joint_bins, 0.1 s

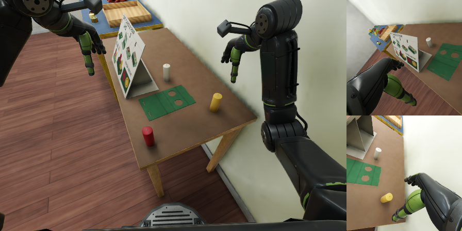R joints 55 19 -14 103 24 -115 19, 550 -214 260, 0 0 -100, 100 0 0, 96, tips 15 -12 123, 21 106 124, 4 106 125, -13 107 122, -28 104 102. L joints 80 43 -47 104 59 -103 45, 527 225 316, 0 0 -100, -100 0 0, 96, tips 15 12 123, 21 -106 124, 4 -106 125, -13 -107 122, -28 -104 102. Torso joints 461. Base. Camera 99 2 573, 62 -2 -79, -3 -100 0

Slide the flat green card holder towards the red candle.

128 127 127 128 127 127 129 255 128 128 128 128 128 128 128 128 128 128 128 128 128 128 128 127 129 129 128 129 129 127 255 128 128 128 128 128 128 128 128 128 128 128 128 128 128 128 128 127 131 124
